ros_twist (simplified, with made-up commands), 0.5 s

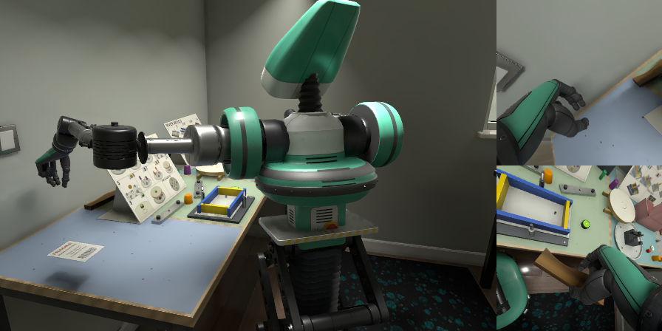R 396 -26 133, -24 -17 -95, 79 54 -30, 18, tips 15 24 124, 15 69 125, 6 45 63, -10 42 56, -22 42 51. L 347 750 172, 0 1 -100, -57 -82 -1, 22, tips 15 -28 125, 23 -66 126, 6 -66 125, -10 -40 66, -21 -39 60. Base. Camera -813 402 546, 93 -23 -29, -24 -97 0

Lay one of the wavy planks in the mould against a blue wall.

right_twist: {linear: {x: -0.014, y: 0.273, z: -0.005}, angular: {x: -0.11, y: 0.11, z: 0.62}}
right_gripper: {position: 0.003}
right_thumb: {thumb_x: -0.002, thumb_y: -0.001, thumb_z: -0.002}
right_index: {index_x: 0.001, index_y: -0.001, index_z: -0.002}
right_middle: {middle_x: 0.000, middle_y: 0.000, middle_z: 0.000}
right_ring: {ring_x: 0.000, ring_y: 0.000, ring_z: 0.000}
right_little: {little_x: 0.000, little_y: 0.000, little_z: 0.000}
left_twist: {linear: {x: 0.000, y: 0.000, z: 0.000}, angular: {x: 0.00, y: 0.00, z: 0.00}}
left_gripper: {position: 0.023}
left_thumb: {thumb_x: 0.000, thumb_y: 0.000, thumb_z: 0.000}
left_index: {index_x: 0.000, index_y: 0.000, index_z: 0.000}
left_middle: {middle_x: 0.000, middle_y: 0.000, middle_z: 0.000}
left_ring: {ring_x: 0.000, ring_y: 0.000, ring_z: 0.000}
left_little: {little_x: 0.000, little_y: 0.000, little_z: 0.000}
cmd_vel: {linear: {x: 0.000, y: 0.000}, angular: {z: 0.000}}
